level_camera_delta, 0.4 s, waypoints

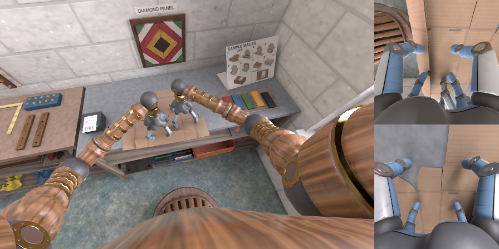R -22 847 562, 7 100 3, -54 6 -84, 160, tips 0 -90 179, 90 0 179, 0 90 179, -89 0 179. L -169 811 433, 0 100 -1, -84 0 54, 97, tips 0 59 179, 57 2 179, -3 -57 179, -60 0 179. Base. Camera 1693, 0 86 50, 100 0 0

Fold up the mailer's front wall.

R500506498505499498507i501500500m501507500r500500500 L509489455514499503495t500498500i502498500m497506499r500500500 B500500500
